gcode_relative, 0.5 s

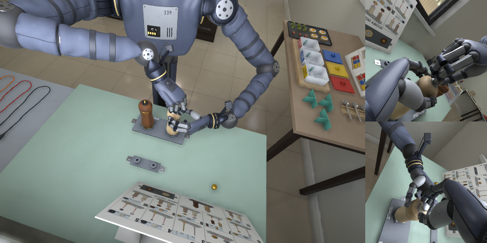R 378 61 187, 0 -1 -100, 54 84 -1, 24, tips 15 28 124, 24 66 125, 7 66 125, -10 40 66, -22 39 59. L 382 66 150, -50 -87 0, -87 50 0, 47, tips 15 -15 124, 24 -76 125, 6 -77 125, -10 -43 56, -22 -42 51. Base. Camera 788 42 711, -55 8 -83, 1 100 9

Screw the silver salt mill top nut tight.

T1 G91 G1 X1.2 Y0.4 Z-0.3 A0.2 B-0.4 C36.1 S23.9
T2 G91 G1 X0.0 Y0.0 Z0.0 A0.0 B0.0 C0.0 S31.6
